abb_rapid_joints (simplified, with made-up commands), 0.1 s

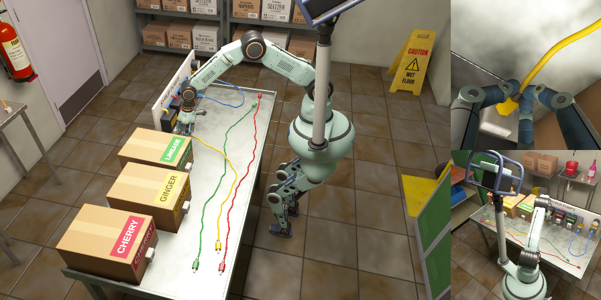R joints -28 44 80 -1 42 -78, 530 303 61, 9 11 -99, -27 96 8, 4, tips 0 -17 146, 1 3 145, -8 5 146. Torso joints 275. Base. Camera -135 1392 1154, 28 -67 -69, -93 -38 0
MoveAbsJ [-27.7,43.8,80.1,-0.9,41.6,-77.8], v10, fine, tool0;
g_MoveTo 3.6;
Set_thumb [0.0,-16.9,146.0];
Set_index [1.4,2.6,145.3];
Set_middle [-8.3,4.7,145.7];
Set_torso [274.7];
Set_base [0.0,0.0,0.0];

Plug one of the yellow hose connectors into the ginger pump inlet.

MoveAbsJ [-27.7,43.8,80.1,-0.9,41.7,-77.7], v10, fine, tool0;
g_MoveTo 12.7;
Set_thumb [0.0,-21.4,145.0];
Set_index [14.9,8.7,144.8];
Set_middle [-15.9,9.3,144.2];
Set_base [0.1,0.0,0.0];
